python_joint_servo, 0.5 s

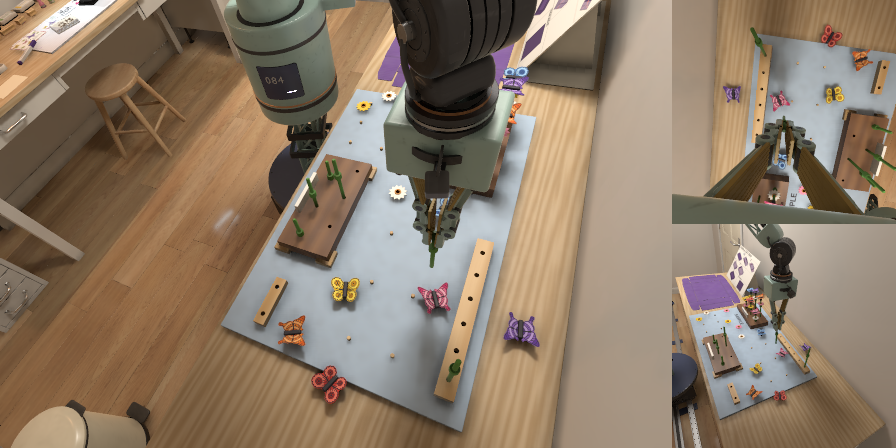R joints -28 42 90 0 46 48, 784 405 1017, 2 1 -100, -33 -94 -2, 6. Torso joints 158. Base. Camera 1092 349 1531, -53 -17 -83, -7 99 -15
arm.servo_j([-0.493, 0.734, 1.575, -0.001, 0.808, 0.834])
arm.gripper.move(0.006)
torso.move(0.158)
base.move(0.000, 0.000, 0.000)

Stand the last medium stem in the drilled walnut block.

arm.servo_j([-0.485, 0.568, 1.931, 0.000, 0.639, 0.825])
arm.gripper.move(0.004)
